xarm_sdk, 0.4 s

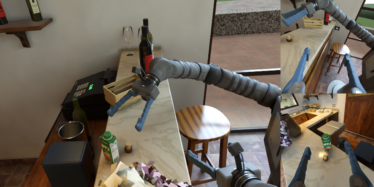R 664 223 124, 34 83 -43, 93 -38 0, 124. L 361 254 74, 46 -82 -34, -87 -49 -1, 124. Camera 395 760 603, 30 -79 -53, -95 -31 -7
right.set_servo_cartesian([663.5, 222.5, 123.6, -179.8, -64.2, 67.5])
right.set_gripper_position(850)
left.set_servo_cartesian([361.3, 254.5, 73.9, -177.9, -70.0, -62.6])
left.set_gripper_position(850)

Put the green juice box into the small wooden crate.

right.set_servo_cartesian([684.4, 278.3, 95.1, -180.3, -65.3, 68.9])
right.set_gripper_position(647)
left.set_servo_cartesian([361.5, 254.7, 73.9, -177.8, -70.0, -62.7])
